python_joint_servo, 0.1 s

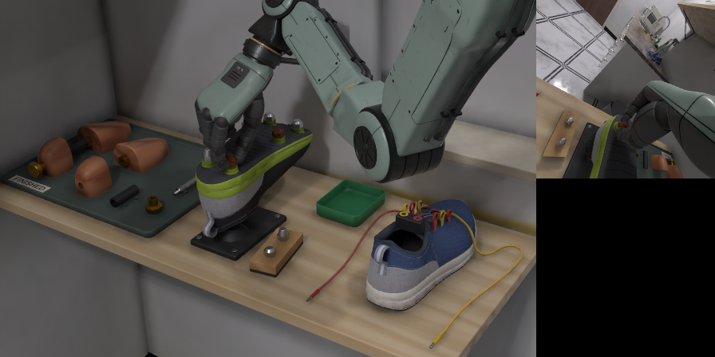R joints 34 25 87 41 -110 -97, 575 -188 976, 17 -4 -98, 26 96 0, 4, tips 20 40 148, 22 72 149, 8 55 76, -13 51 67. Torso joints 754. Camera -183 850 1647, 48 -73 -49, -85 -53 -4
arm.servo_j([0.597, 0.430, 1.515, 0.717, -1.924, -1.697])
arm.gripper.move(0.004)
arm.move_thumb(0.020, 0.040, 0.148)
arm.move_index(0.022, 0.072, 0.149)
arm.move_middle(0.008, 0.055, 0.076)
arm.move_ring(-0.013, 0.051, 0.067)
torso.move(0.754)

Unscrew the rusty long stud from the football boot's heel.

arm.servo_j([0.600, 0.415, 1.539, 0.712, -1.898, -1.650])
arm.gripper.move(0.002)
arm.move_middle(0.008, 0.054, 0.076)
